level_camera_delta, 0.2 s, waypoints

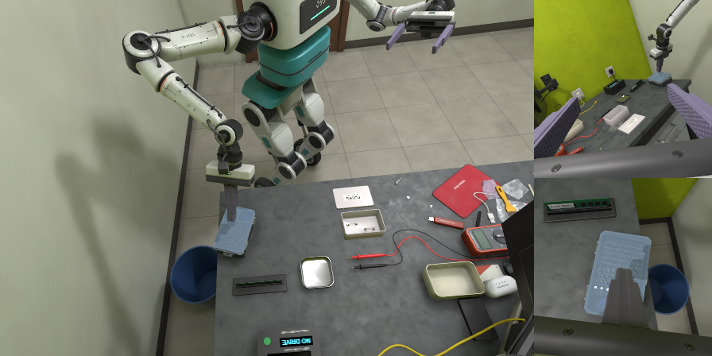R -177 758 387, -11 86 -50, -98 0 21, 0. L 403 543 842, -61 7 -79, -77 22 61, 128. Camera 861, -8 82 56, 100 9 0

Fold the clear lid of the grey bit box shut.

R484516497500500500501
